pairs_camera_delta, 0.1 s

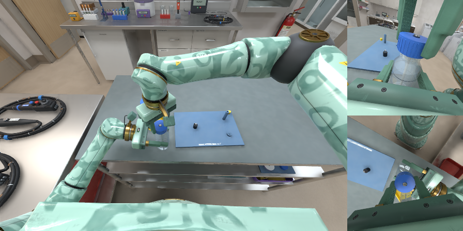R -49 37 449, 0 62 79, -77 50 -40, 47. L -33 85 508, 98 15 16, -2 79 -61, 57. Camera 532, 0 -61 -79

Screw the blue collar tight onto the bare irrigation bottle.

R: position x=+0 y=+2 z=+2 grip=-10 | L: position x=+0 y=+1 z=+1 rotation rx=-0.1 ry=-0.1 rz=+0.1 grip=-10
